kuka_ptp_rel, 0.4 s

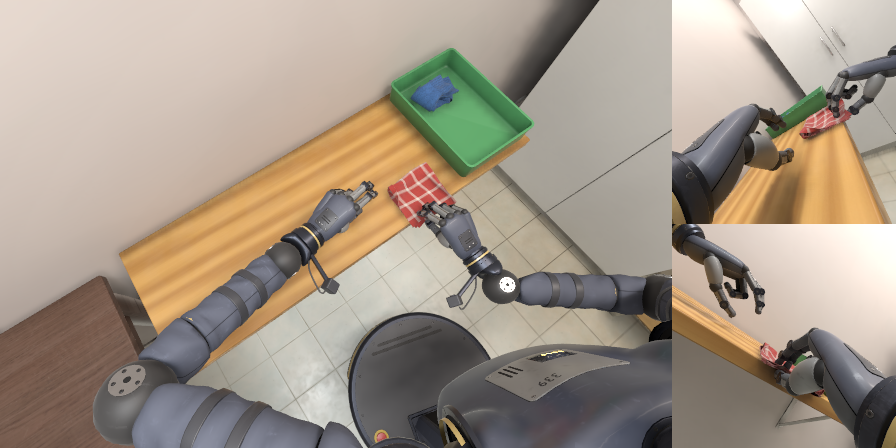R joints 7 37 -65 119 -73 -51 95, 442 -48 5, 78 23 -58, 56 16 82, 4, tips 15 39 123, 23 57 125, 6 58 124, -10 41 65, -21 39 59. L joints 74 58 -112 106 49 24 17, 494 96 47, 32 -63 -71, -32 64 -70, 41, tips 14 -36 125, 21 -90 125, 4 -93 125, -10 -40 66, -21 -39 59. Torso joints 638. Base. Camera 228 238 751, 33 -10 -94, -32 -95 -1

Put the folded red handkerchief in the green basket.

R: PTP_REL {A1 -0.42, A2 0.41, A3 0.00, A4 0.81, A5 -0.05, A6 -0.24, A7 -0.30}
R: GRIP(0.0)
R: SET_thumb({thumb_x 1.2, thumb_y 13.5, thumb_z -5.9})
R: SET_index({index_x -1.4, index_y -8.2, index_z -2.5})
R: SET_middle({middle_x -1.1, middle_y -7.6, middle_z -2.8})
R: SET_ring({ring_x 0.1, ring_y -0.1, ring_z -4.5})
R: SET_little({little_x 1.2, little_y 1.0, little_z -3.3})
L: GRIP(41.4)
